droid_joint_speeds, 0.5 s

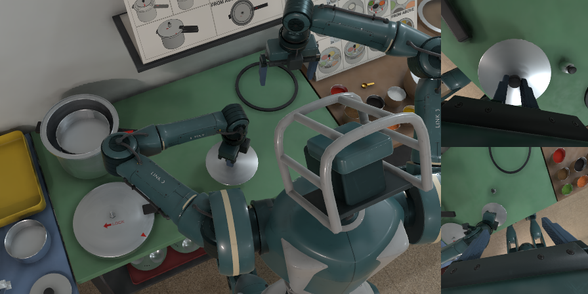R joints 129 10 -98 79 128 -97 68, 417 6 365, 0 0 -100, 0 -100 0, 110. L joints 88 44 -97 122 -96 84 137, 368 145 78, 1 0 -100, 86 -52 0, 25. Torso joints 378. Base. Camera -318 295 1307, 51 -9 -86, -16 -99 0

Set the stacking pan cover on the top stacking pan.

[0.00, 0.00, 0.00, 0.00, 0.00, 0.00, 0.00, 0.00, 0.30, 0.51, 0.24, 0.01, 0.41, 0.34, -0.50, 1.00, 0.000, 0.000, 0.000, 0.000]
